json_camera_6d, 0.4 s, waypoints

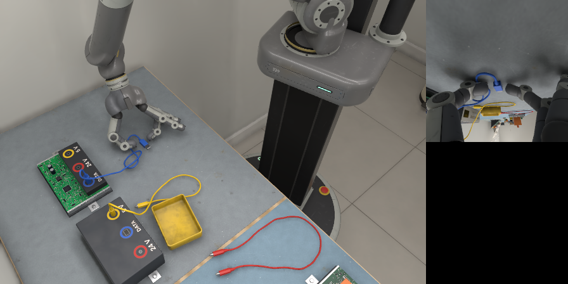R -207 2 1087, 29 88 38, 88 -40 25, 32, tips 0 -29 158, 30 125 156, 0 26 160, -30 119 162. Camera 1701, 1 -63 -77
{"arm": {"position": [-0.207, 0.002, 1.087], "rotation": [-0.375, -0.258, 0.890, 0.880, -0.400, 0.254], "gripper": 0.032, "thumb": [0.000, -0.029, 0.158], "index": [0.030, 0.125, 0.156], "middle": [0.000, 0.026, 0.160], "ring": [-0.030, 0.119, 0.162]}}

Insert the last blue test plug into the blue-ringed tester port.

{"arm": {"position": [-0.206, 0.002, 1.091], "rotation": [-0.421, -0.240, 0.875, 0.850, -0.441, 0.288], "gripper": 0.022, "thumb": [0.000, -0.023, 0.158], "index": [0.030, 0.125, 0.157], "middle": [0.000, 0.021, 0.160], "ring": [-0.030, 0.124, 0.156]}}
